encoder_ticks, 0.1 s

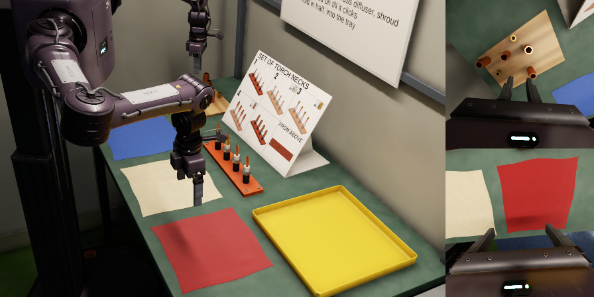R joints 78 60 -92 115 -81 -11 115, 400 -242 161, 0 0 -100, 49 -87 0, 110. L joints 89 97 -109 94 -70 -1 80, 321 558 140, 0 -1 -100, -10 -99 1, 27. Torso joints 847. Base. Camera 550 -1287 970, -5 84 -54, 100 8 3
2931,2729,1005,3356,1125,1923,3359,110,3066,3153,808,3114,1246,2038,2964,27,847,0,0,2048

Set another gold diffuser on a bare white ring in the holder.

2932,2729,1006,3356,1124,1924,3360,110,3099,3158,772,3021,1249,2062,2871,27,846,0,0,2048
